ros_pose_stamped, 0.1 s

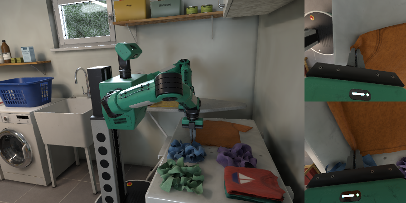R 468 -113 26, 0 1 -100, 100 -8 0, 4. L 414 161 27, -1 0 -100, 100 -8 -1, 2. Base. Camera 531 -1210 551, -24 93 -26, 97 24 -6
right_pose: {position: {x: 0.4680, y: -0.1126, z: 0.0264}, orientation: {x: -0.735, y: -0.678, z: -0.004, w: 0.001}}
right_gripper: {position: 0.0036}
left_pose: {position: {x: 0.4142, y: 0.1606, z: 0.0272}, orientation: {x: -0.735, y: -0.678, z: 0.003, w: 0.004}}
left_gripper: {position: 0.0025}
base: {forward: 0.0000, left: 0.0000, turn_left: 0.000}

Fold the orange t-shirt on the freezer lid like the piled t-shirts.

right_pose: {position: {x: 0.4726, y: -0.1128, z: 0.0305}, orientation: {x: -0.735, y: -0.678, z: 0.015, w: 0.023}}
left_pose: {position: {x: 0.4274, y: 0.1590, z: 0.0459}, orientation: {x: -0.734, y: -0.678, z: 0.022, w: 0.024}}
left_gripper: {position: 0.0000}
base: {forward: -0.0001, left: 0.0001, turn_left: 0.000}
